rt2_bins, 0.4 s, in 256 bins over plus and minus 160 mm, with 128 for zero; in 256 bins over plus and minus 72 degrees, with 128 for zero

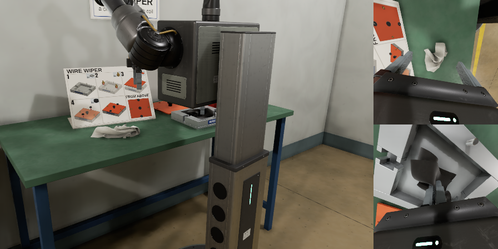R 346 -316 45, 0 1 -100, -63 78 0, 5. L 423 45 223, 0 0 -100, -87 50 0, 110. Base. Camera -685 864 481, 66 -68 -31, -71 -70 2

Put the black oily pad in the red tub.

0 130 123 199 127 128 128 255 138 151 121 128 128 184 0 128 128 128
